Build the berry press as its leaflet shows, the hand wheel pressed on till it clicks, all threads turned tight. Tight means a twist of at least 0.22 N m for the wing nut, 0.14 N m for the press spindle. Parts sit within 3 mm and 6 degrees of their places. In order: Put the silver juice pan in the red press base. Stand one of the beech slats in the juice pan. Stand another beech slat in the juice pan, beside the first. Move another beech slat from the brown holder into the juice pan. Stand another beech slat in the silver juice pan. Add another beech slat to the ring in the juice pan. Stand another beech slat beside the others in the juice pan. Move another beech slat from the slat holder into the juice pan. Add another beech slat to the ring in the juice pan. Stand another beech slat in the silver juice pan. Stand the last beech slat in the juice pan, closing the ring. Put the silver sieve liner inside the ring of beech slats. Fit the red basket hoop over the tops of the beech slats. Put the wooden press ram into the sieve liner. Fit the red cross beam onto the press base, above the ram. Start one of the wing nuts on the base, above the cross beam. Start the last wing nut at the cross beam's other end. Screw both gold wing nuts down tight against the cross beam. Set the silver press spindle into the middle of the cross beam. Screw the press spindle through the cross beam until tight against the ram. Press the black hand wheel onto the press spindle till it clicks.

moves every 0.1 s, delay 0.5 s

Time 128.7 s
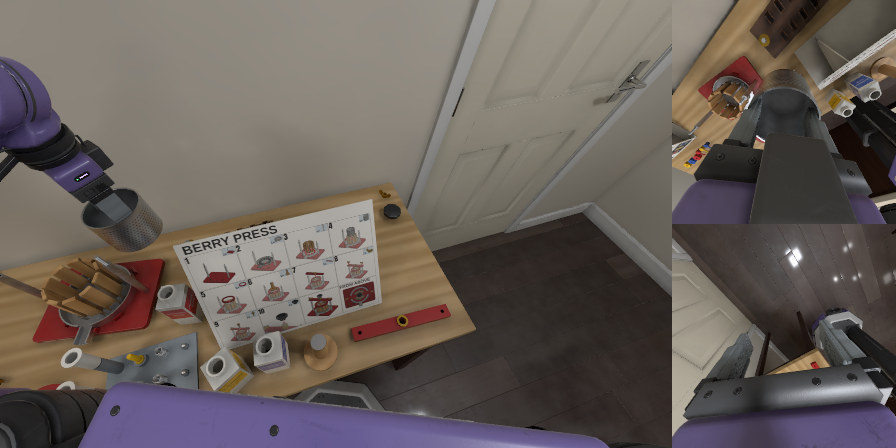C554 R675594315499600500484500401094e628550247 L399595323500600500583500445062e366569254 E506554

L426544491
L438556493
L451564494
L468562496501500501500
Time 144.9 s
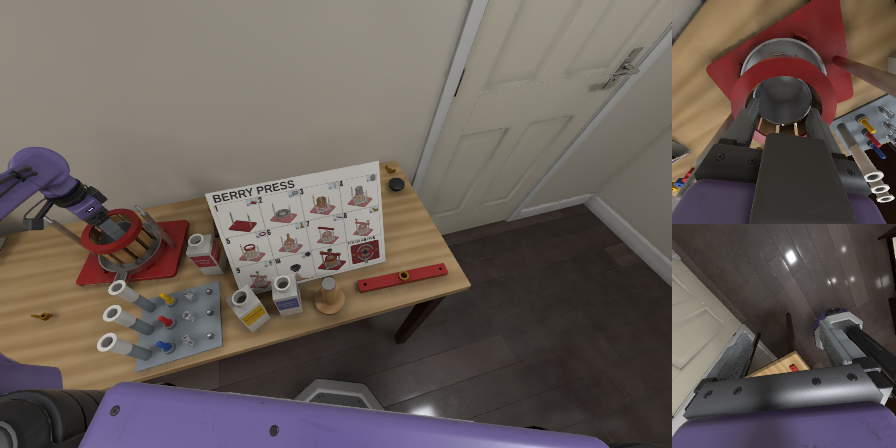C554 R675595315499600500484500401094e627550247 L347650353500600500587500450069e372573276 E506554

L533440493
L551445487500501500500
L566456483500501500500
L576471480
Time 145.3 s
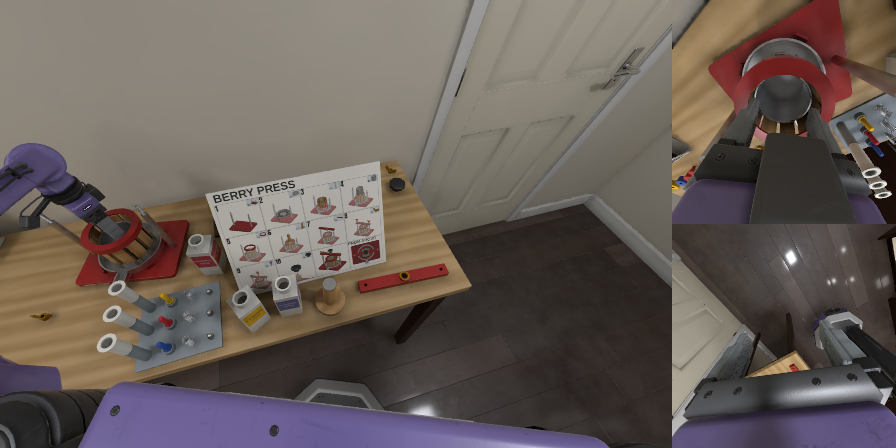C554 R675594315500600500484500401094e628550247 L348646353500600500587500450069e372573275 E506554

L581483479499502500500
L583493479
L584500478499502499494
L584505478
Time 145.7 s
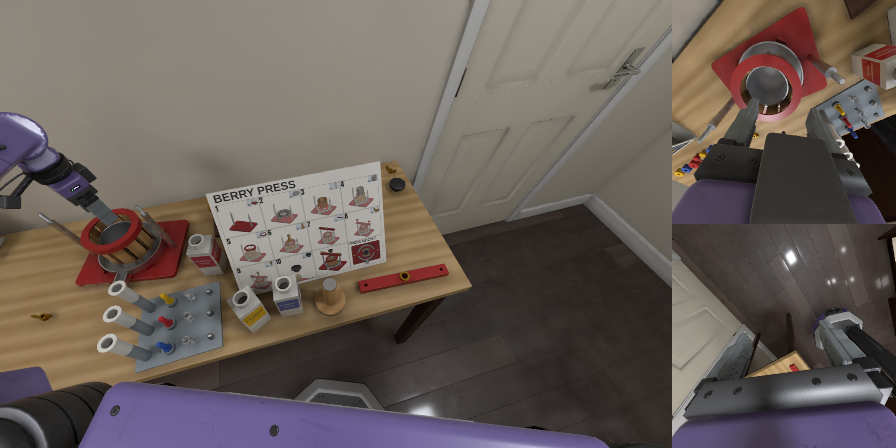C554 R675594315500600500484500401094e628550246 L359627350500600500586500449069e369570268 E506554

L584509477499502499487
L584512478e505496519
L584514478e508496526
L584516478499501499500
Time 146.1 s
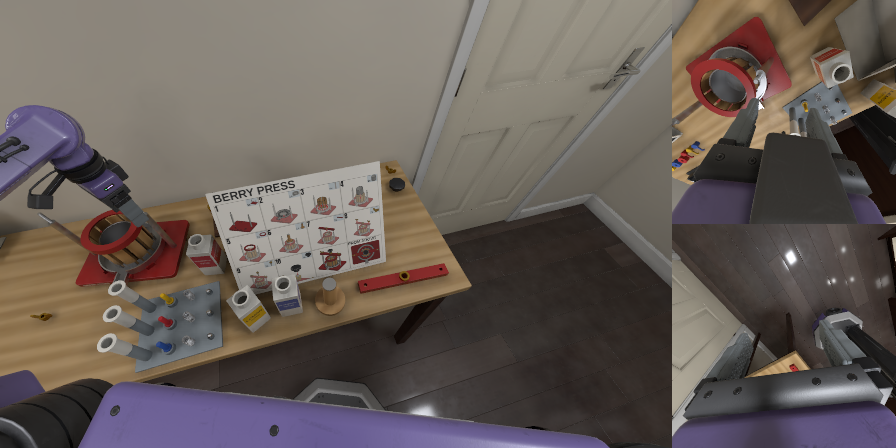C554 R675594315500600500484500401094e628550247 L385621344499600501585501448069e367570262 E506554

L584517478500502499500
L584517478
L583518478500502499500
L583518478e537492554
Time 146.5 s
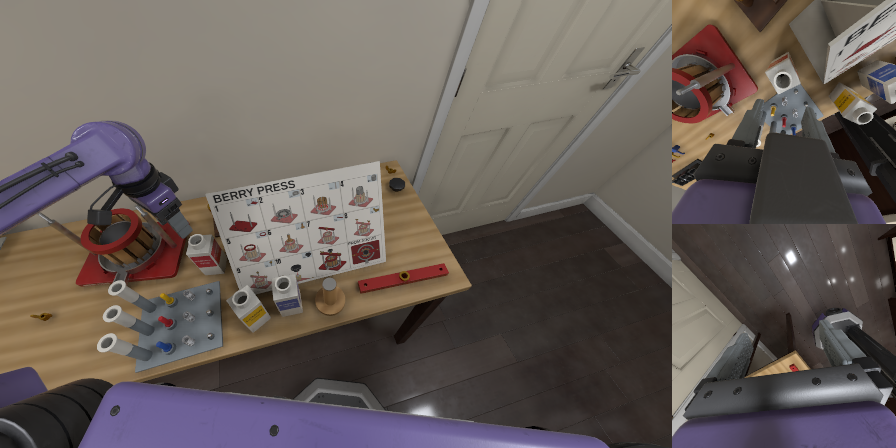C554 R675594315500600500484500401094e628550247 L413624337499600500584501446056e368569265 E506554

L583520478499502499500e544496556
L583521478e552499556
L582522477e559499553
L580524478500501499500e566504549
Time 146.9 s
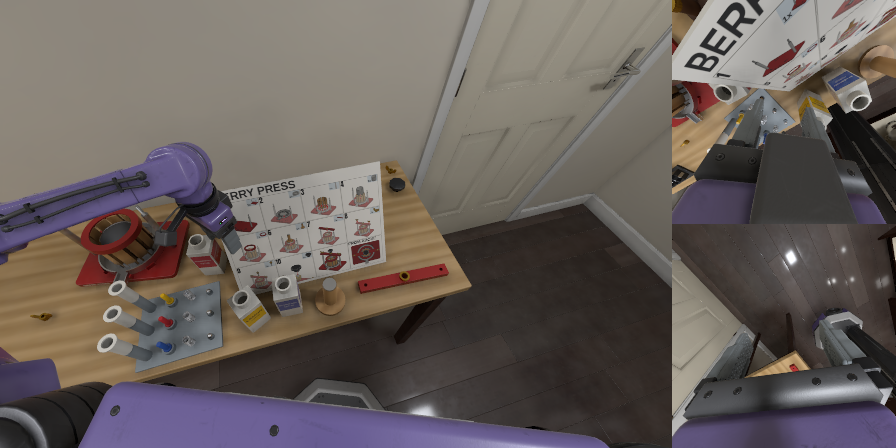C554 R675594315500600500484500401094e628550247 L440629330499600501583501445056e373567277 E506554

L576526479e567507542
L563527483500501499500e559512532
L547526487
L527519492
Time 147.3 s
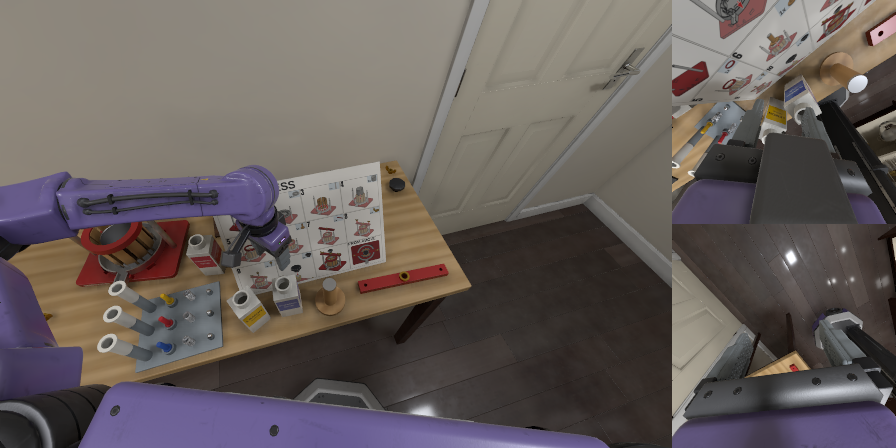C554 R675595315500600500484500401094e628550246 L467636323499600500582501443056e387564295 E506554

hold
hold
hold
hold
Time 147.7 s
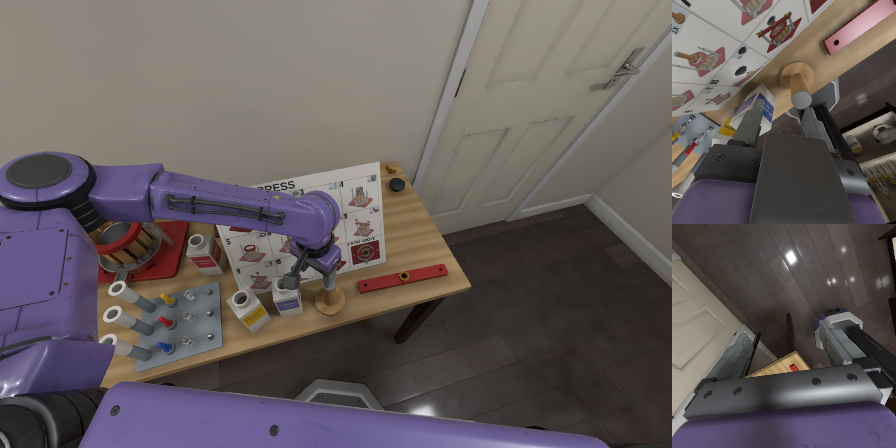C554 R675595315500600500484500401094e627551246 L490644317499600500582501443056e408566309 E506554

hold
L500510498
L500519497500500499500
L499525497
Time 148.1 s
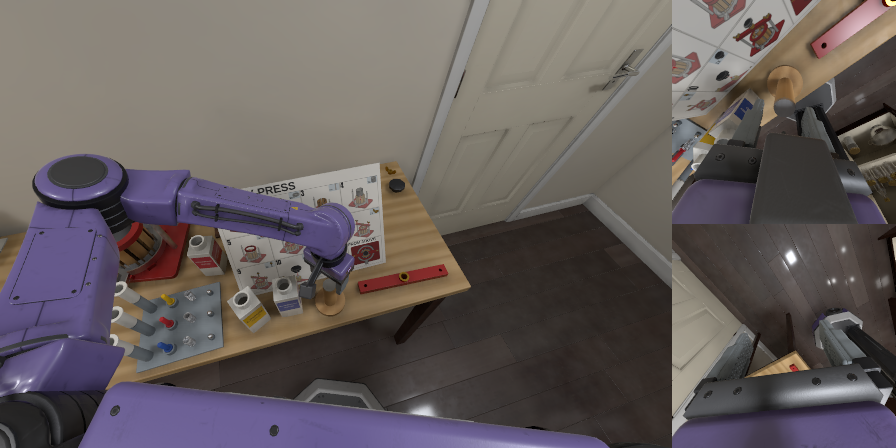C554 R675596315500600500484500401094e628551246 L495649316499600500582500443056e415569312 E506554

L499523499
L500516500e500512500
L500509500500500500460
L500503499500500500460
L500501500500500500460
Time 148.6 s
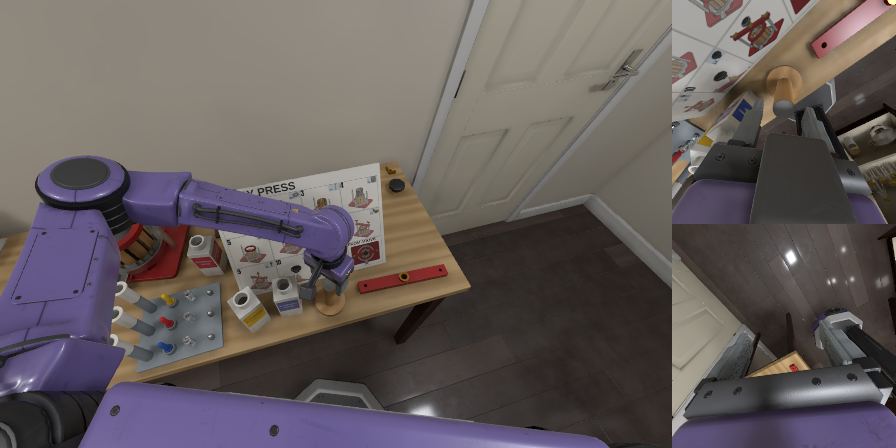C554 R675596315500600500484500401094e628551246 L495651315500600500582500443056e415570313 E506554

L500500500500500500490
L500497500500500500490
L500482500500500500490
L499463500
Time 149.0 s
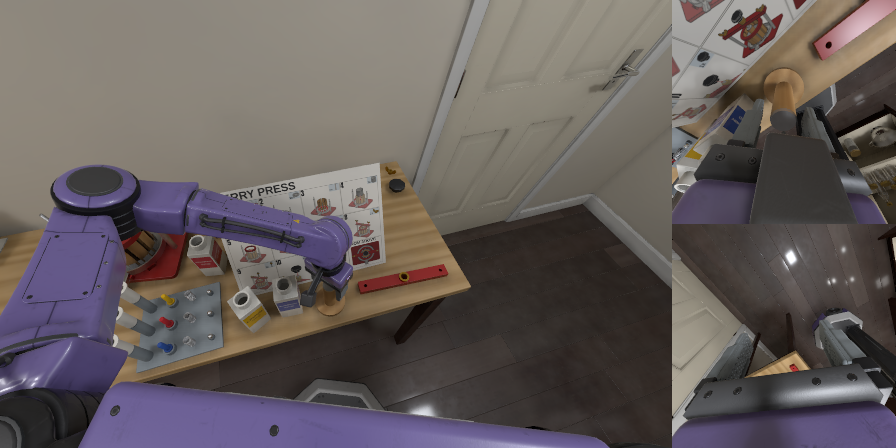C554 R675596315500600500484500401094e628551246 L495657315500600500582500443054e415574313 E506554

L497441501e490465495
L494426501e486459491
L490418502e482457487
L486415503e480455483
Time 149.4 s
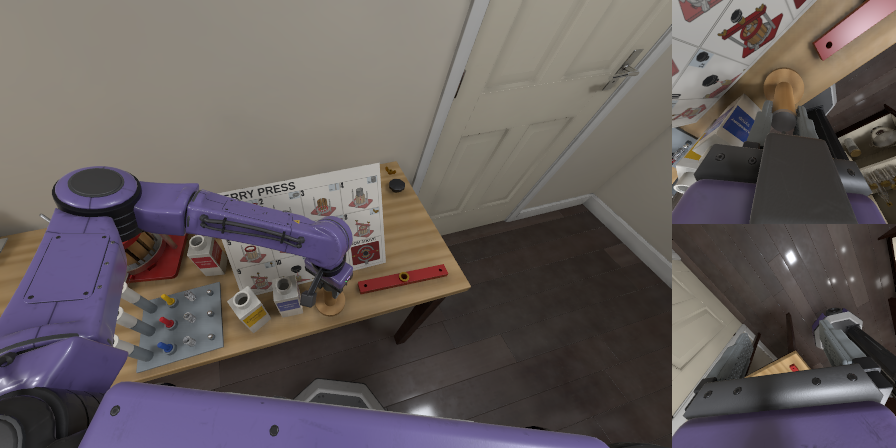C554 R675596315500600500484500401094e628551246 L495657315500600500582500443033e415574313 E506554

L478417506e475460479
L470420508e471464474
L458428511e463473469
L447437513e458483465
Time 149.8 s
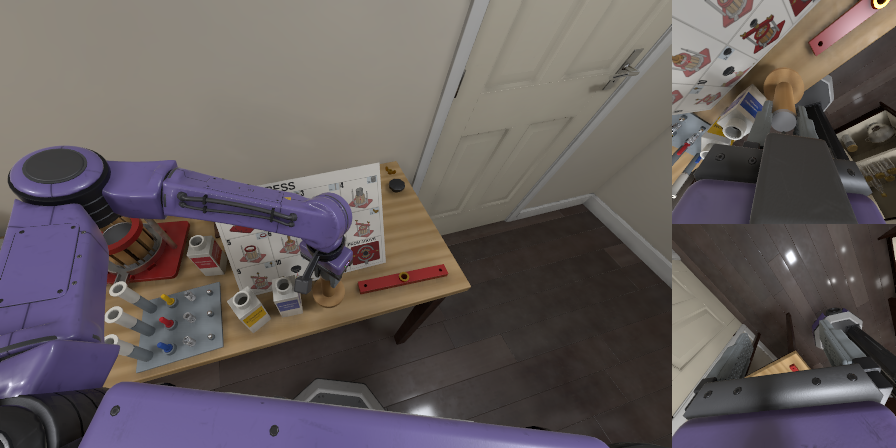C554 R675596315500600500484500401094e628550246 L494638315501600500582499443033e413565311 E506554

L434454517e452496461
L425470519e450509459
L419485521e451518457
L417493522e455524457
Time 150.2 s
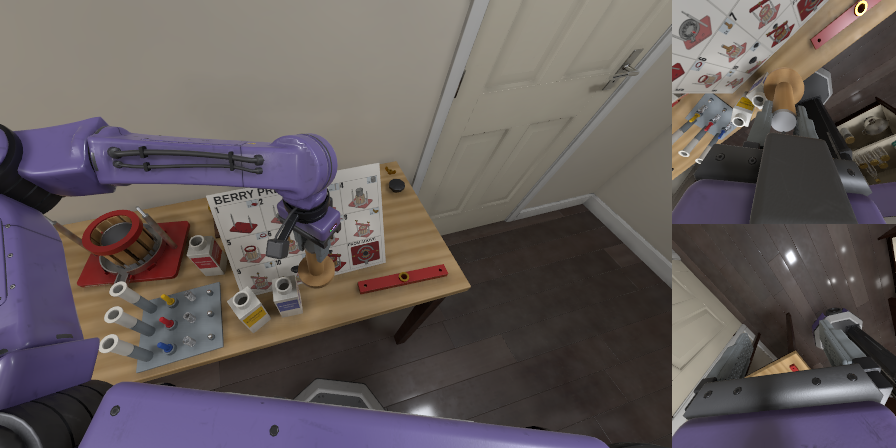C554 R675596315499600500484500401094e628551246 L486611317501600500582499443033e405551305 E506554

L416497522e462525458
L415498522e468524459
L415498521e474525463
L415498521e480521467
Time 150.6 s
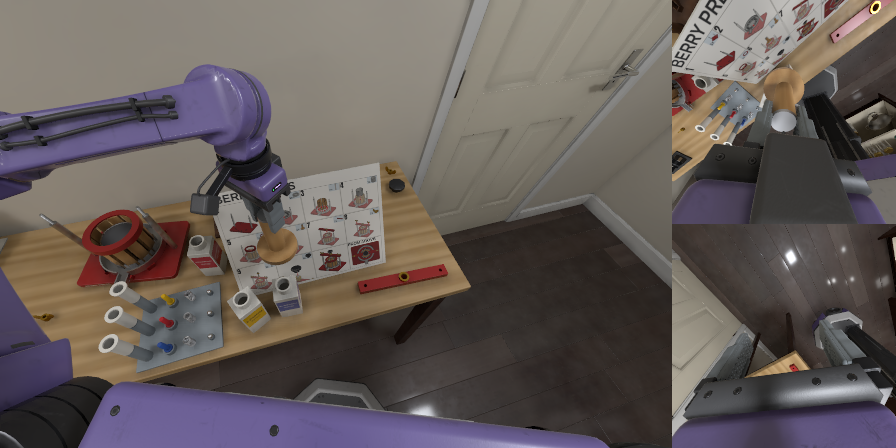C554 R675596315499600500484500401094e628551246 L465597323501600500582499442033e390548293 E506554

L415499521e484519471
L415499522
L415499522
L415499522
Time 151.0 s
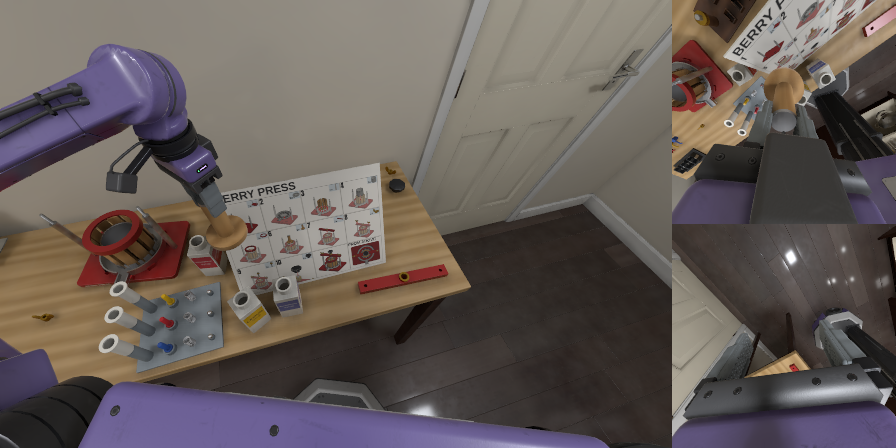C554 R675596315499600500484500401094e628551246 L438595330501600500582499442033e376556279 E506554

L415499521
L415499521
L415502521
L416507521
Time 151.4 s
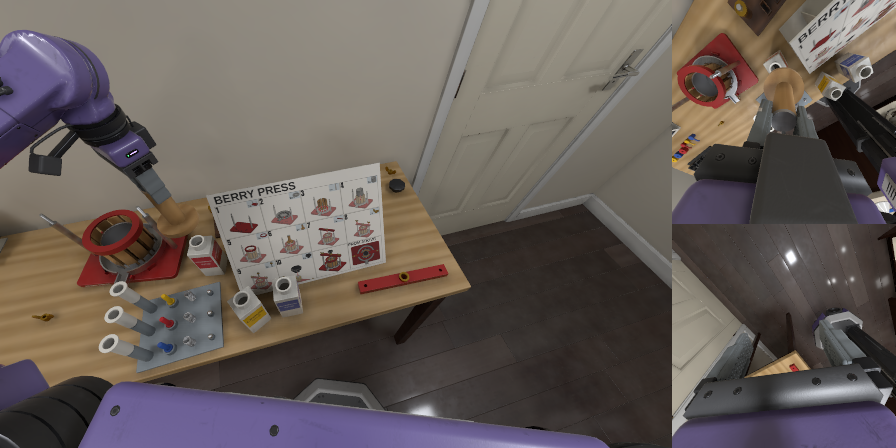C554 R675596315500600500484500401094e628551246 L411595337501600500582499442033e370563269 E506554

L420520520
L426533518
L439551514
L454562510e503513510
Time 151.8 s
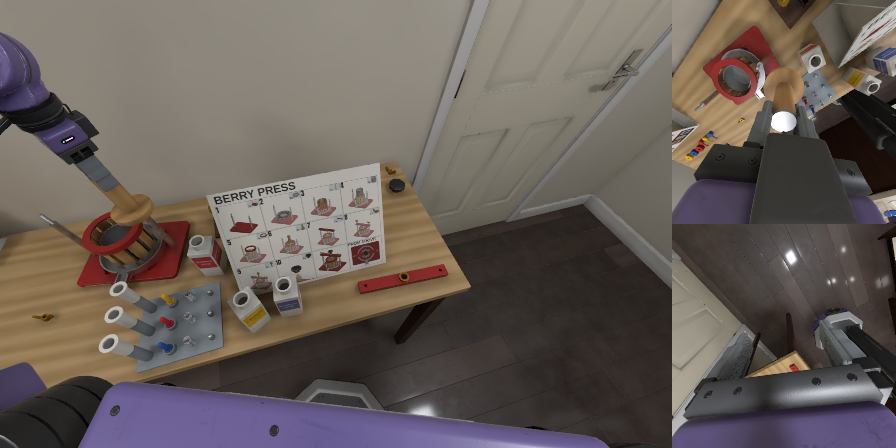C554 R675596315500600500484500401094e628551246 L383594344501600499582499442033e369565266 E506554

L471561506e501516507
L484551503
L493532501
hold
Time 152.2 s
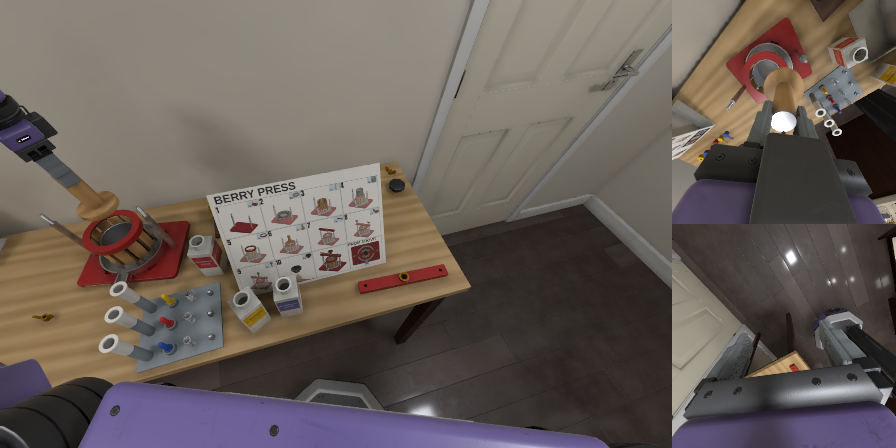C554 R675596315500600500484500401094e628551246 L358601351502600499582498442033e370564270 E506554

hold
L500500499
hold
hold
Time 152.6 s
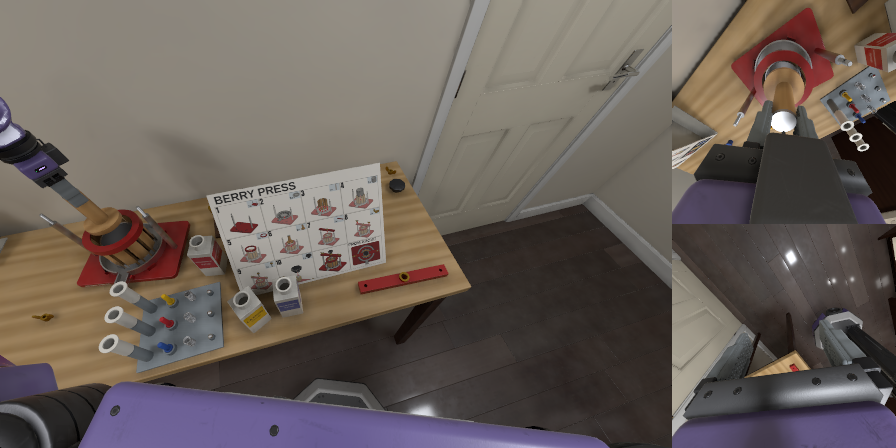C554 R675595315500600500484500401094e628551246 L348620353501600499582499442033e372568273 E506554

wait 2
L500501499
L501502498
L500505498
L500506498
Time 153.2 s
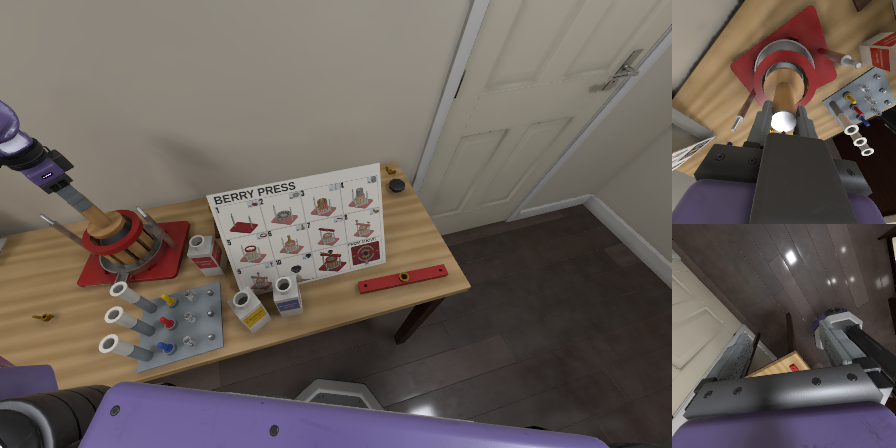C554 R675596315500600500484500401094e628551246 L348622353500600500582500443033e371569273 E506554

L500507499
L500507500
L501507500
L500507500
L500506500
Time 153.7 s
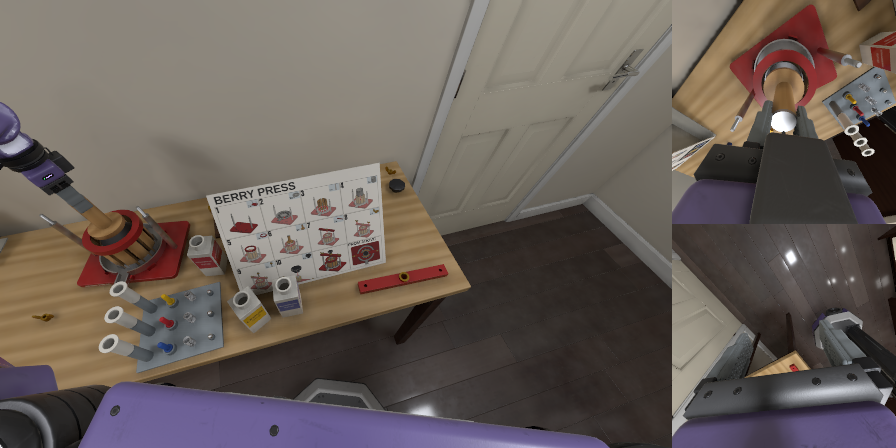C554 R675596315500600500484500401094e628551246 L348623353500600500582500443033e371569273 E506554

L500506500
L500506500
L500507500500500501500
L500507500
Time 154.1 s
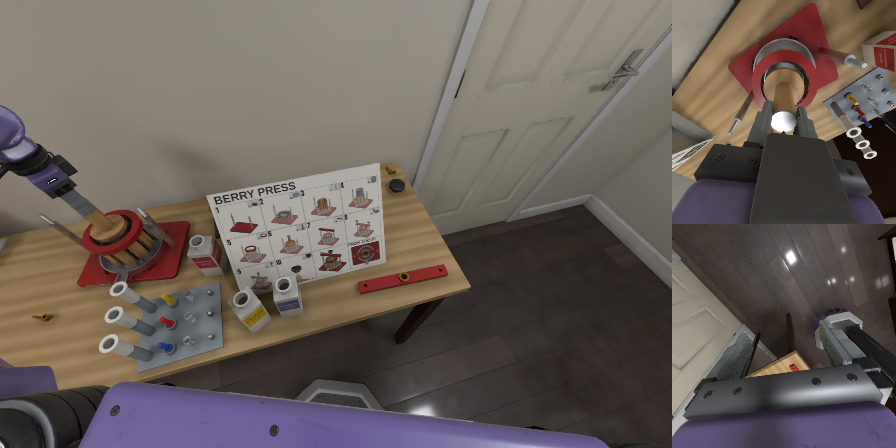C554 R675596315500600500484500401094e628551246 L348626353500600500582499443033e371570273 E506554

L501507499
L500507499
L500507499
L500507500
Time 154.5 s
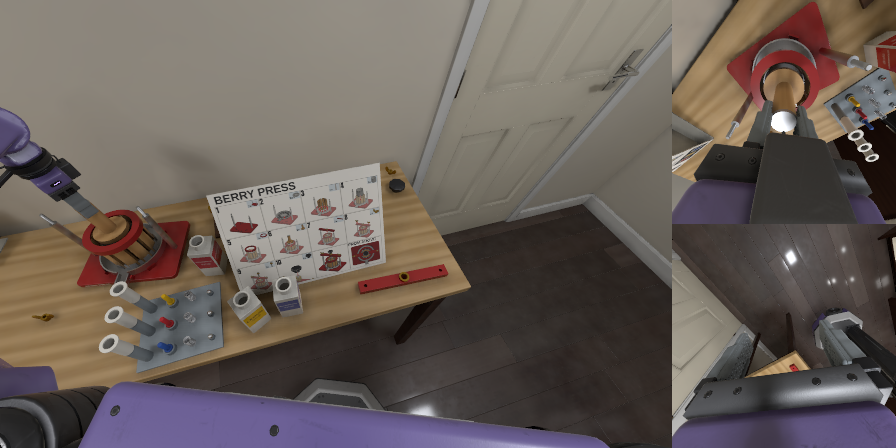C554 R675596315500600500484500401094e628551246 L348628353500600500582499443033e371570273 E506554

L500507500
L501507500
L500507500
L500505500
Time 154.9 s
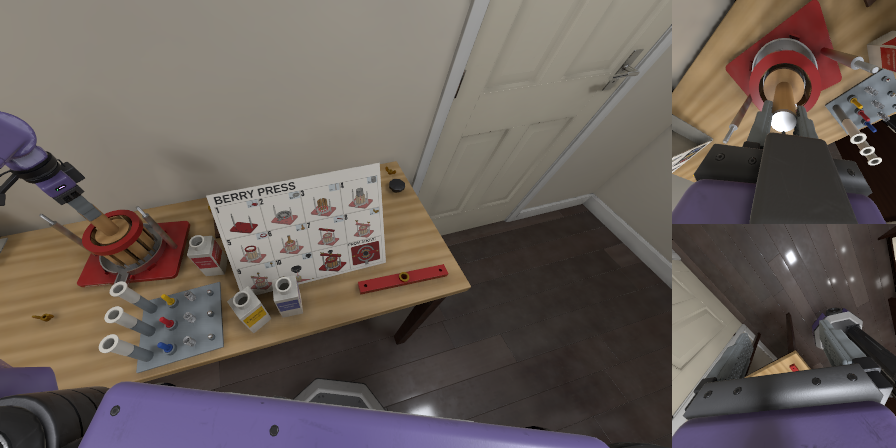C554 R675596315500600500484500401094e628551246 L348631353499600500582500443033e371570272 E506554

hold
hold
hold
L501511500
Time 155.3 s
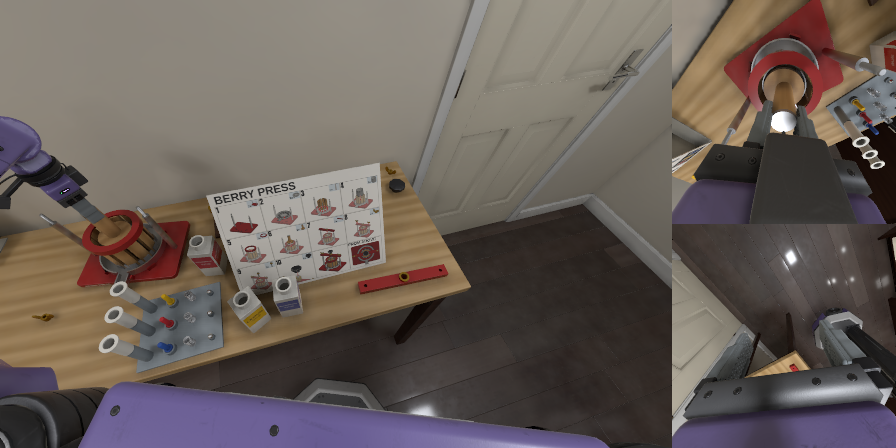C554 R675596315500600500484500401094e628551246 L348633353500600500582500443033e371571273 E506554

L501523500
L500535499
L499539499
L499535499
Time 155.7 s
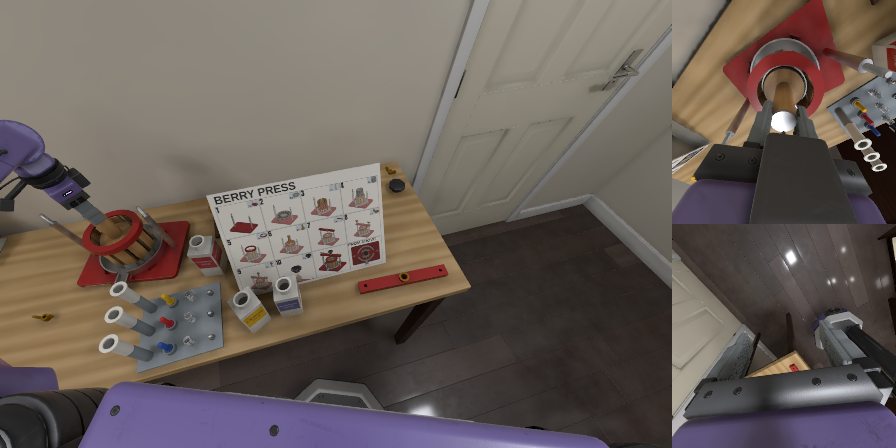C554 R675596315500600500484500401094e628551246 L348635353500600500582500443033e371571273 E506554

L500526500
L501514500
L501506500501500500517
hold
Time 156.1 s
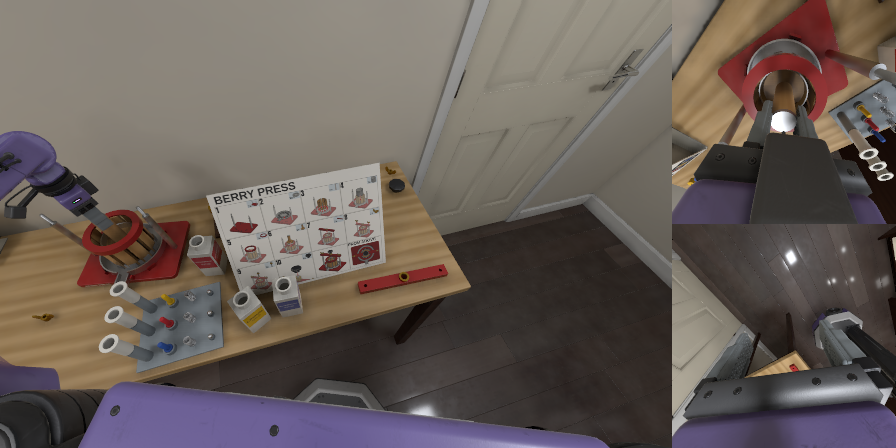C554 R675596315500600500484500401094e628551246 L348642353500600500582500443033e372572274 E506554

hold
L499500499
L499497500
L500482500
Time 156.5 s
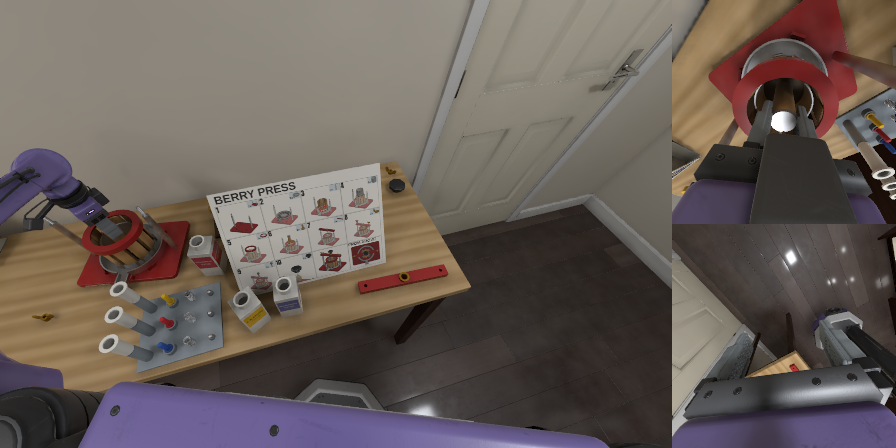C554 R675596315500600500484500401094e628551246 L348651353500600500582500443035e373574276 E506554

L502464500
L509444499500501500500
L518432498500503500500
L533430496499505500500
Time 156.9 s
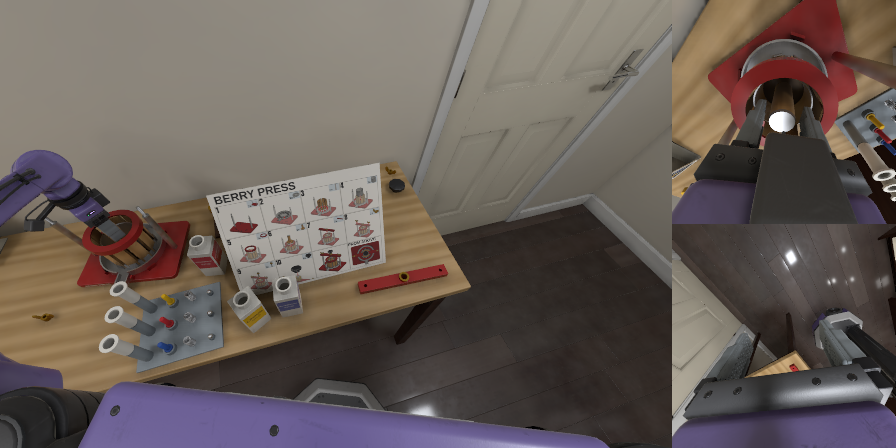C554 R675596315500600500484500401094e628551246 L348651353500600500582500443050e372574275 E506554

L547436495499506500500
L561447493499507500500
L570457492499507500500
L577468491499507499500
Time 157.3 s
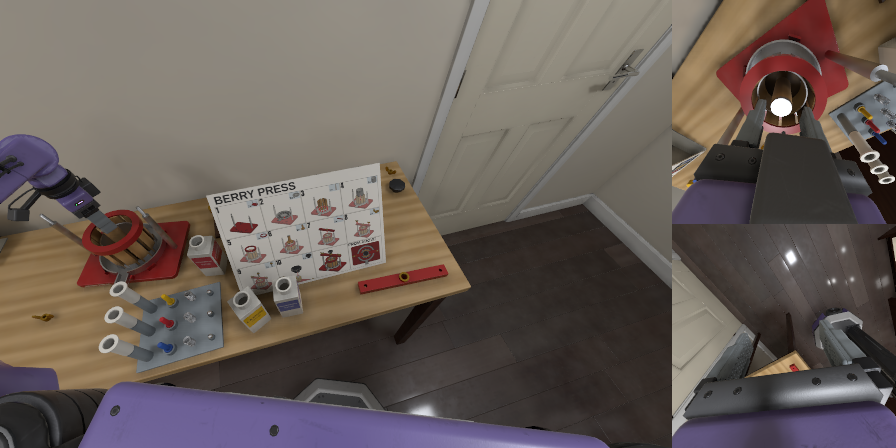C554 R675596315500600500484500401094e628551246 L349639353500600501582501442050e371572273 E506554

L580476491499507499500e501497504
L582483491499507499500e503497508
L583488491499508499506e505497513
L584492490499508499500
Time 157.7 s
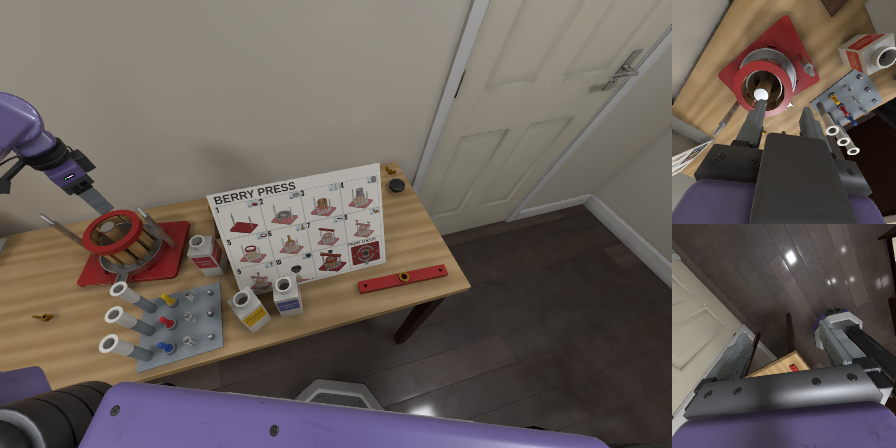C554 R675596315500600500484500401094e628551246 L365619351499600501577501437050e369569268 E506554

L585495490499508499500
L586498490499508500500
L586501490500509499500
L586503490500509499500
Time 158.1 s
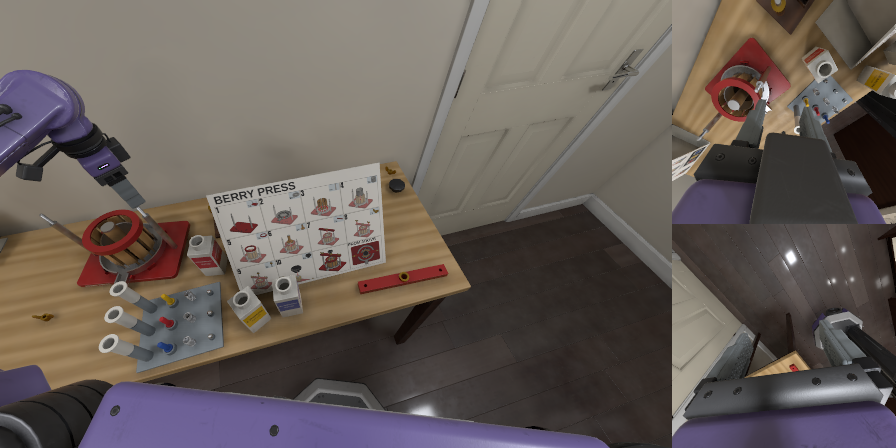C554 R675596315500600500484500401094e628551246 L390610348499600500572501431050e369567268 E506554

L585505490500509499500e526488538
L585506490499508499500e532489542
L585508490499508499500e538491544
L585508490500508499500e544491544
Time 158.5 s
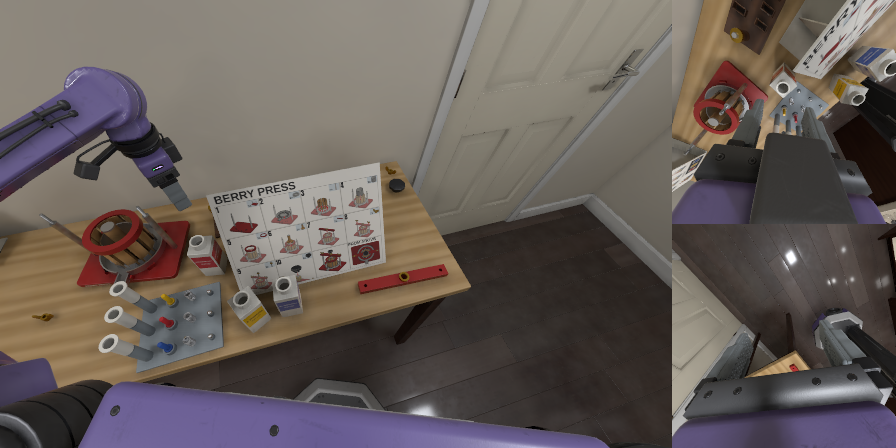C554 R675595315500600500484500401094e628551246 L418608345499600500566501425056e372564274 E506554

L584510490500509499500e548492542
L584512490500509499500e554495541
L584514490500509499500e558497538
L584516490500508499500e563501535
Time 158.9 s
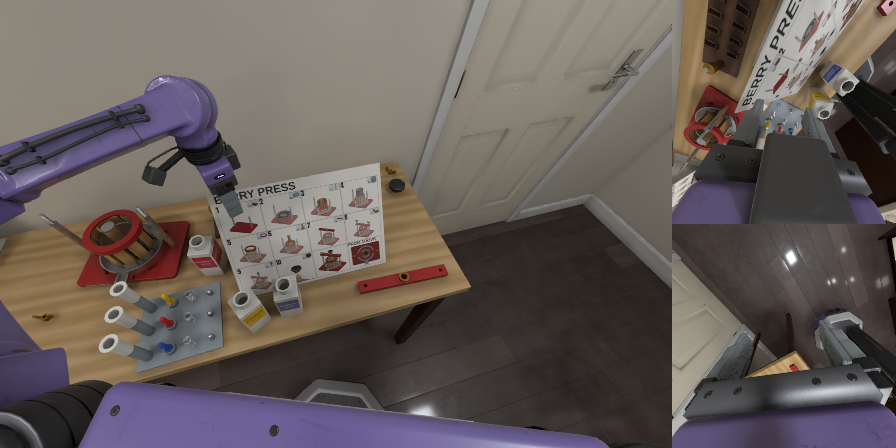C554 R675596315500600500484500401094e628551246 L446610342499600500558501418056e380560287 E506554

L584519490500508499500e568504531
L583523490500508499500e570509526
L582526490500508499500e570513520
L579531490500508499500e573519515
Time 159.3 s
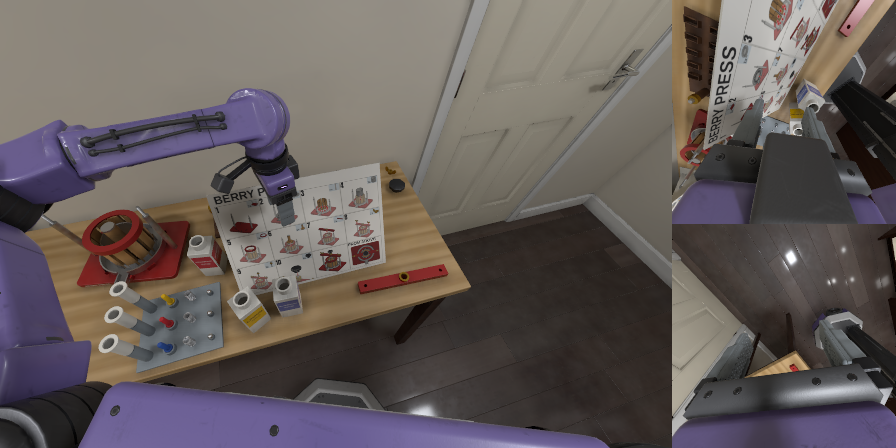C554 R675596315500600500484500401094e628551246 L473613339499600500550500413056e396557301 E506554

L577535490500508499500e573524509
L574542491500508499500e571530503
L570548491500508498500e568533497
Re500500501 L563556492500507498500e563538491
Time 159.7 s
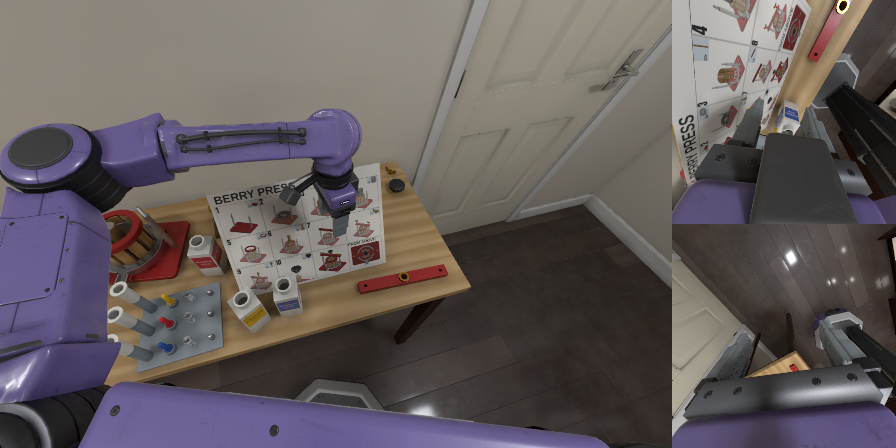C554 R675596315500600500484500401094e628551246 L500619336499600500542500409056e418557312 E506554

L555563493501507499500e559543486
L544569494501507499500e550545483
L533572495501506499500e541545480
L520565496501505499500e528539482
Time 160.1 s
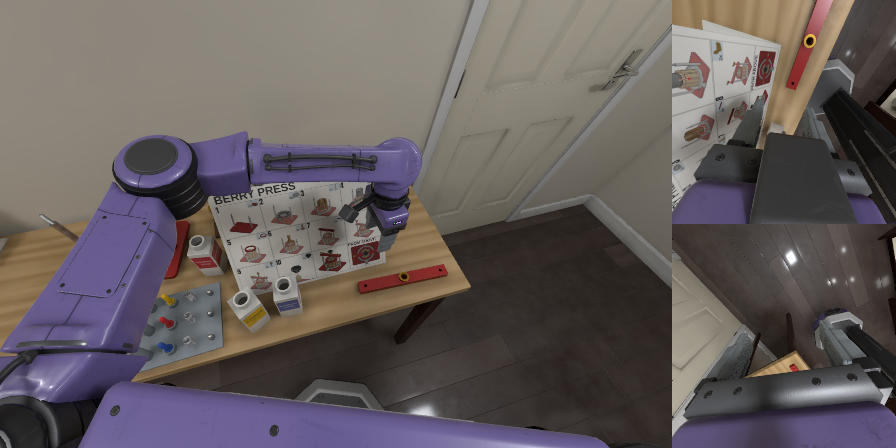C554 R675596315500600500484500401094e628551246 L525631334499600499533500406056e442564315 E506554

L511552498501504499500
L504533499
hold
hold
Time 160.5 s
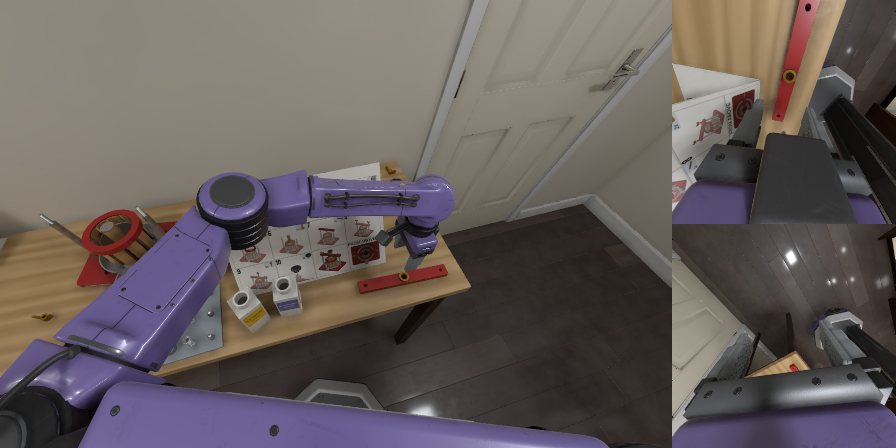C554 R675595315500600500484500401094e628550246 L542651331499600499526500403056e462577312 E506554

L500501499500500499500
hold
hold
L500500500
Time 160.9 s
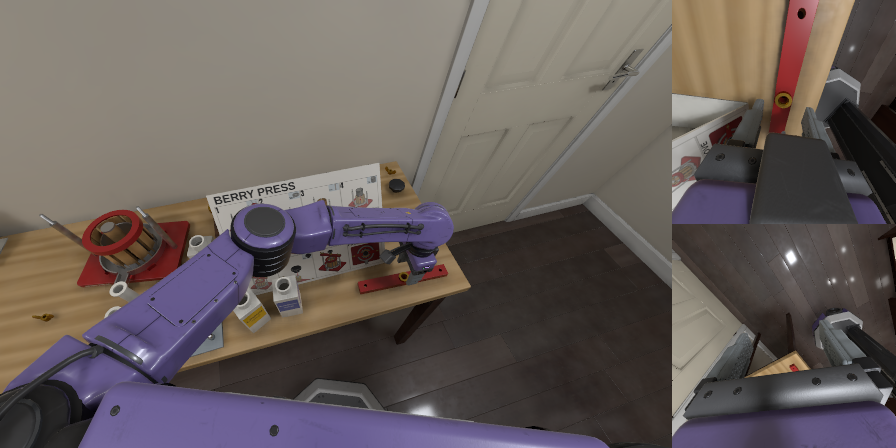C554 R675596315500600500484500401094e628551246 L546667331499600500522500402056e470588306 E506554

L500507500
L500520500
L500531500500501500500
L500534500
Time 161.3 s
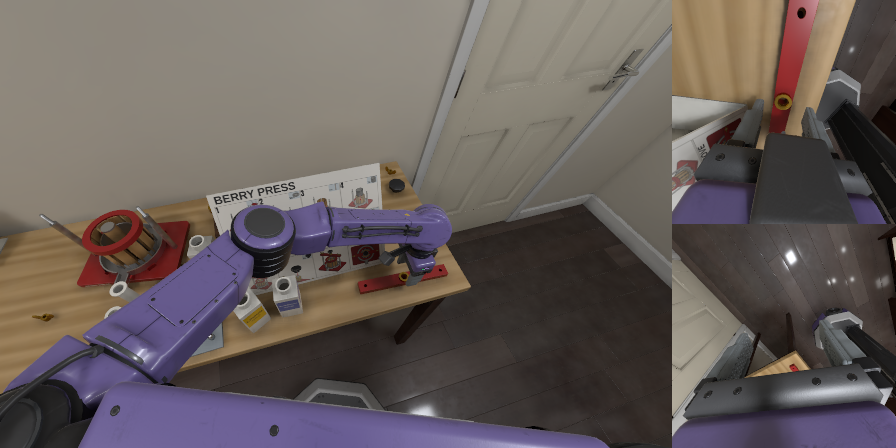C554 R675596315500600500484500401094e628551246 L546668331500600500521500402056e470589306 E506554

L500528500
L499517500
L500508500500500500460
L499502500500500500460
L500500500500500500460
